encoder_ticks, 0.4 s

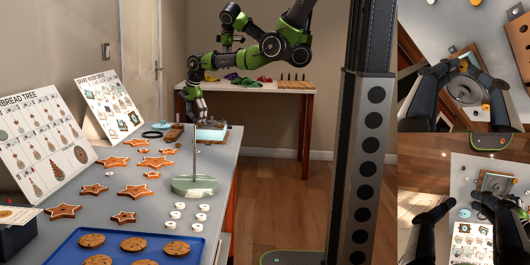R joints 0 -3 129 -44 -112 -118, 412 -295 1150, 3 -1 -100, -11 99 -2, 27, tips 0 -23 145, 12 21 146, -12 21 146. L joints -33 24 60 4 -61 169, 522 -63 941, -22 20 -95, 70 -65 -30, 12, tips 0 15 146, 12 -14 147, -12 -14 147. Torso joints 836. Base. Camera 445 1555 1302, 4 -97 -25, -100 -5 1
2049,2011,3519,1544,777,704,27,0,-23,145,12,21,146,-12,21,146,1675,2321,2729,2096,1349,3969,12,0,15,146,12,-14,147,-12,-14,147,836,0,0,2048

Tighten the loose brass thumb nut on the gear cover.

2048,2011,3520,1544,776,704,27,0,-23,145,12,21,146,-12,21,146,1672,2320,2728,2163,1328,3785,0,0,2,141,12,-4,143,-12,-4,143,836,0,0,2048
